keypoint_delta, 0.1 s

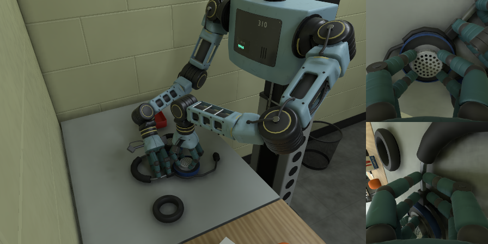R -94 688 701, 30 70 -64, -30 71 63, 0, tips 19 -14 131, 19 2 128, -19 7 130, -19 -19 131. L -9 661 729, 0 100 -1, -91 0 41, 28, tips 19 22 130, 19 -22 130, -19 -22 130, -19 23 130. Base. Camera 705, -2 56 83, 100 3 0

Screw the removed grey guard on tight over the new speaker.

R501504498500502502500501503t500506498i500499499m500494497r500509498 L499501499527501510474501493t499486496i507525489m507524490r507474489 B500500500
